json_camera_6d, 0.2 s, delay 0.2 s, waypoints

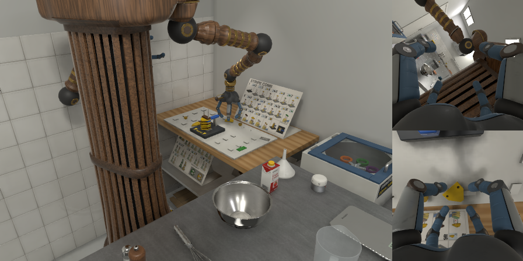R 224 -101 2028, 2 90 44, 18 -44 88, 76, tips 0 -48 179, 48 0 179, 0 48 179, -47 0 179. L -251 -431 1647, 65 2 -76, 1 -100 -1, 138, tips 0 79 179, 78 0 179, 0 -79 179, -78 0 179. Base. Camera 1714, -2 -90 -44
{"right": {"position": [0.224, -0.101, 2.028], "rotation": [-0.984, -0.061, 0.167, 0.176, -0.437, 0.882], "gripper": 0.076, "thumb": [0.000, -0.048, 0.179], "index": [0.048, 0.000, 0.179], "middle": [0.000, 0.048, 0.179], "ring": [-0.047, 0.000, 0.179]}, "left": {"position": [-0.251, -0.431, 1.647], "rotation": [0.761, 0.004, 0.648, 0.014, -1.000, -0.010], "gripper": 0.138, "thumb": [0.000, 0.079, 0.179], "index": [0.078, 0.000, 0.179], "middle": [0.000, -0.079, 0.179], "ring": [-0.078, 0.000, 0.179]}, "base": [0.000, 0.000, 0.000]}

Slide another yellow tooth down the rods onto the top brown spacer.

{"right": {"position": [0.230, -0.101, 2.013], "rotation": [-0.935, -0.139, 0.326, 0.354, -0.420, 0.836], "gripper": 0.076, "thumb": [0.000, -0.048, 0.179], "index": [0.047, 0.000, 0.179], "middle": [0.000, 0.048, 0.179], "ring": [-0.047, 0.000, 0.179]}, "left": {"position": [-0.251, -0.431, 1.647], "rotation": [0.761, 0.004, 0.649, 0.015, -1.000, -0.011], "gripper": 0.138, "thumb": [0.000, 0.079, 0.179], "index": [0.079, 0.000, 0.179], "middle": [0.000, -0.079, 0.179], "ring": [-0.079, 0.000, 0.179]}, "base": [0.000, 0.000, 0.000]}
